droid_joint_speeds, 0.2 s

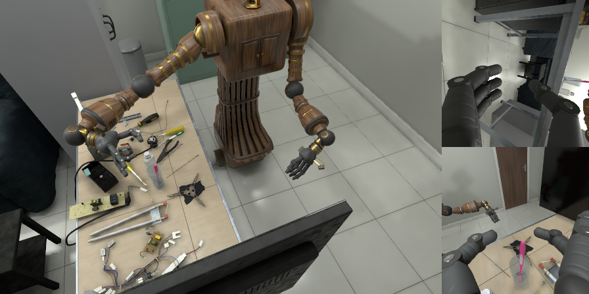R joints 41 66 34 128 -111 4, 508 -634 1002, 48 87 -14, 88 -48 0, 55, tips 0 -37 134, 23 98 133, 0 36 136, -23 102 129. L joints 19 -7 72 53 -76 96, 611 -16 652, 22 -84 -49, 5 -49 87, 43, tips 0 31 145, 23 -30 146, 0 -30 146, -23 -29 146. Torso joints 601. Camera 1172 -513 1731, -60 17 -78, 33 94 -4

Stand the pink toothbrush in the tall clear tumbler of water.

done
